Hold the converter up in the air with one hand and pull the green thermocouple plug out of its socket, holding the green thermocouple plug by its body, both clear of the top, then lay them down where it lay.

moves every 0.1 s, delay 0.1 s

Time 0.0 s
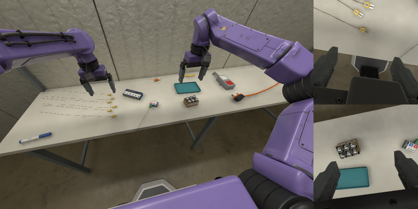C549 R540578359500600500402500479094e596541299 L432588346500600500598500521094e425518264

hold
Le492502501
Le479507502
Le468512503
Le464516504
Le464519505
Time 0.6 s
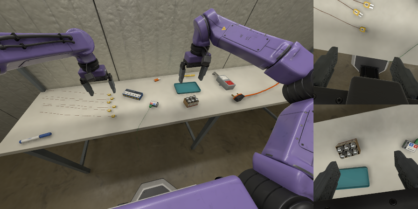C549 R540578359500600500402500479094e596541299 L432589346500600500598500521094e419520264

Le466522506
Le468525507
Le471527507
R498501500500498500500 L501500500501500500500e475525506
R493504501500491500500 L506502499504502501500e483516502
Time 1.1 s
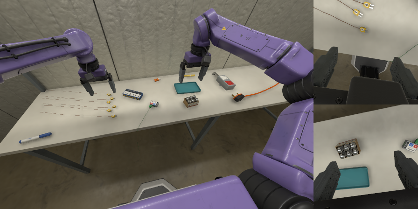C549 R540578359500600500402500479094e596541299 L432588346500600500598500521094e405529267

R486508503499482500500 L513503499507504501500
R479512505498472499500 L520504498511506502500
R475516506498466499500 L525505499514507502500
R470520507498460499500 L529507498517508502500
R468522507499457499500 L531509499518509502500
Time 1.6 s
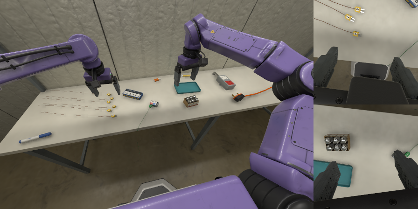C549 R533583361501600498415500447094e591541302 L439590346498599514599500514094e400532265

R468523508499455499500 L533508499519510501500e493498492
R468523508499455498500 L533509499519510501500e494499494
R469525508499455498500 L534509499519510500500e495500496
R469525508500455498500 L533510499519509499500e498499497
R470526508500455498500 L534510500519509499500e500499499
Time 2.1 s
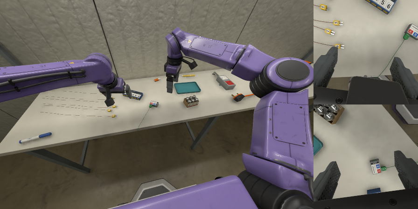C548 R520592364505600498461500408094e580543309 L452594346499592539600501502094e398531262

R471527508500455498500 L534511500519509498500
R472528508500455498500 L534511501519510498500
R472529508501454498500 L532513501519510497500
R473530508501454498500 L532514502518510497500
R474531507502455498500 L531517503518510497500e504510514
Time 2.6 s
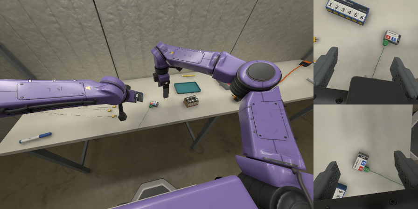C549 R506605367509600502534499406094e568546313 L468599346509576565599500486094e399530263

R475532507502455498500 L529519505518510496500
R477532507502456499500 L526520506518509495500
R479530507502459499500 L522520507517508495500
R482527506502464500500 L517519508515507495500e490539520
R487522504502472500500 L511516508512506496500
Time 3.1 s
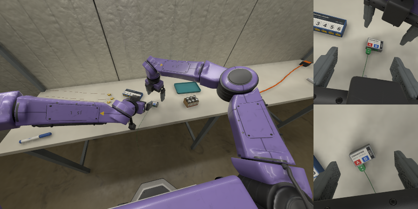C549 R496619370507599510584499446094e561553316 L480607349522556580596500473094e400538270

R491516503502479500500 L505512507509504497500
R495509501 L502507504
L500503502503501499500
R499500499500499500500
hold
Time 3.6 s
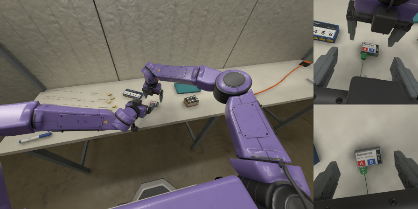C549 R493624371505599513595500468094e559556317 L482611351528547584595500468094e397548275

hold
R502509501 L500499499500500500482
R504519501500501500490 L502497498500501500466
R505527502 L502496497
R504528502500501501490 L502496498
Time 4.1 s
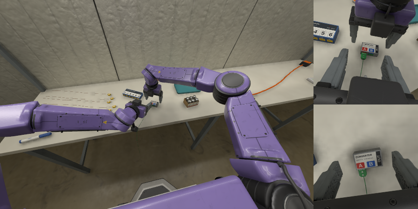C548 R494628371505599513595500468084e559557318 L482611350529547584595500467060e397549275

R503524502
R502518501 L501499499
R501510501
hold
L500500500
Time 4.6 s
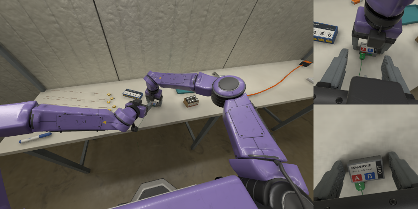C549 R495636372504599513594500467076e560562319 L482610350529547583594500467060e397548274

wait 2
R500500500500500500460
R500500500500500500460
R500500500500500500460
R500500500500500500490
R500496500500500500490
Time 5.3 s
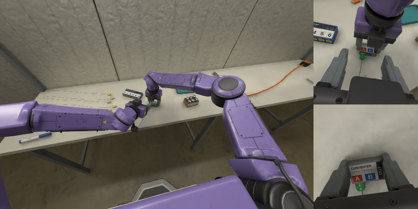C548 R495636372504599513594500467054e560562319 L482610350529547583594500467060e397548274

R500488500500500500490
R500477500
R500467499
R500461499
R500460500
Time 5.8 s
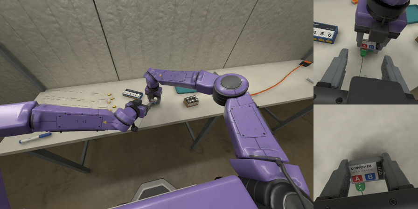C549 R495630372504599513594501467054e560559318 L482610350529547583594500467060e397548274

R500466500
R500476500
R500485500
hold
hold
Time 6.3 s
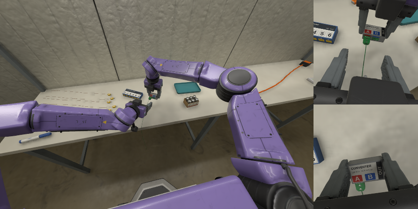C548 R495617372504599513594501467054e560553317 L482610350529547583594500467060e397548274

hold
hold
hold
hold
hold
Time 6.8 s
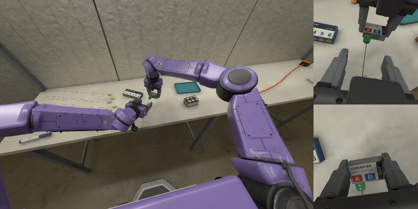C549 R495616372504599513594500467054e560553316 L482610350529547583594500467060e397548274

hold
hold
hold
hold
hold
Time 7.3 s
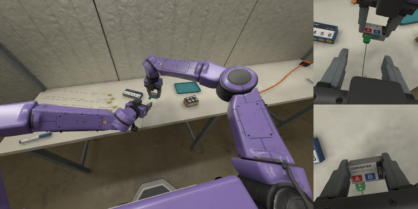C549 R495616372504599513594500467054e560553316 L482610350529547583594500467060e397548274

hold
hold
hold
hold
hold
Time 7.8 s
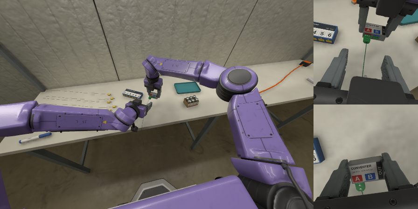C549 R495616372504599513594500467054e560553316 L482610350529547583594500467060e397548274

L505502513500500500497
L510504526
L514507537499501500483
L514509539500501500473
L511507531
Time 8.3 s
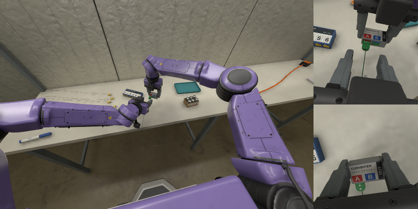C548 R495616372504599513594500467054e560553317 L485611357529547583594500467039e401549278

L507505520500500500500
L504502510
hold
hold
hold
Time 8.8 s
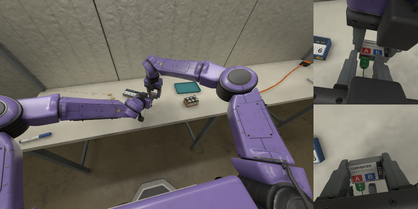C548 R495616372504599513594500467054e560553316 L488613366530547583594500467030e407551282

hold
hold
L500500499500500500470
hold
hold
L500500500
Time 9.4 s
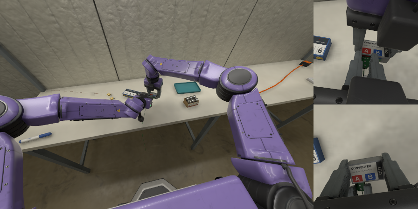C549 R495616372504599513594500467054e560553316 L488613366530547583594500467015e406551282

L500500499
L499500497
L498500494
L497500491
L496500487
L495500485
L495499486
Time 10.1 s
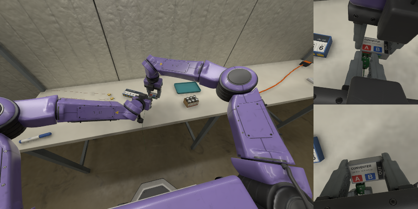C549 R495616372504599513594500467054e560553316 L487614363530547583594500467015e405551281

L496499490
hold
hold
hold
L500500499
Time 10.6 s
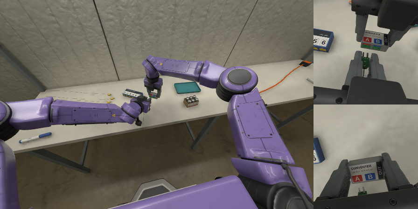C549 R495616372504599513594501467054e560553316 L486613360530547583594500466015e402551280

hold
hold
L500500500
hold
R500506500 L500507501498500501500
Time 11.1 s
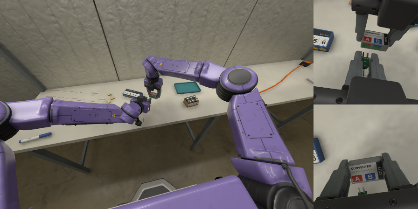C549 R495616372504599513594500467054e560553316 L486613360530547583594500467015e402551279

R501514502 L501516503496500502500
R502526503 L502528505492500503500
R502534506 L503537506489500504500
R502538506 L503540506488500504500
R502536505 L503539506488500504500
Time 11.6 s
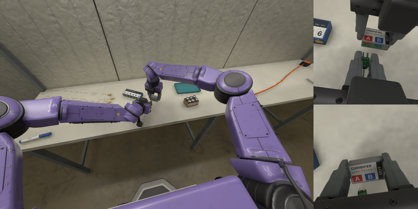C548 R495624373504599513594500467054e560556318 L486621361528555579594500467015e406552282

R502529503 L502531504491500503500
R501521501 L501522502
R500512501 L500512500
R500506500 L499506499
hold
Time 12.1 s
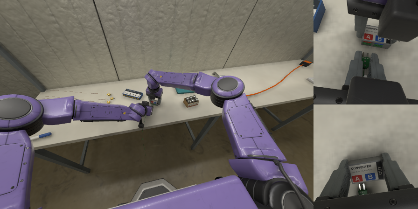C549 R496636375504599513594500467054e559562319 L487634363526564572594500467015e412555286

hold
L500500500
hold
hold
hold
